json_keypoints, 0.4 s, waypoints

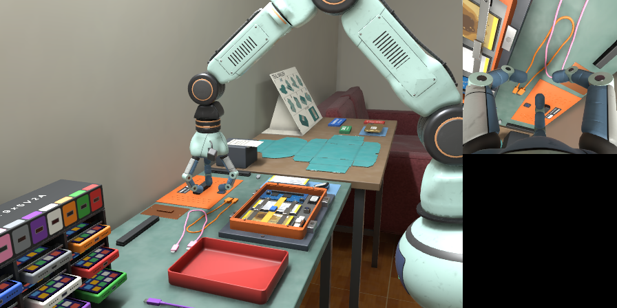R 487 56 72, 2 -1 -100, 100 -1 2, 44, tips 0 -30 133, 26 15 133, -26 15 133. Base. Camera 43 994 445, 37 -89 -26, -93 -37 -3
{"arm": {"points": [484.7, 57.9, 192.1, 454.5, 56.4, 71.6, 518.7, 56.0, 72.6], "thumb": [0.0, -30.2, 132.6], "index": [25.9, 14.8, 132.8], "middle": [-26.2, 15.1, 133.0]}, "base": [0.0, 0.0, 0.000]}

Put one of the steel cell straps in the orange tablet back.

{"arm": {"points": [339.3, 41.7, 190.1, 305.7, 41.5, 70.6, 369.6, 40.8, 69.7], "index": [26.0, 14.9, 132.7], "middle": [-26.4, 15.1, 132.9]}}
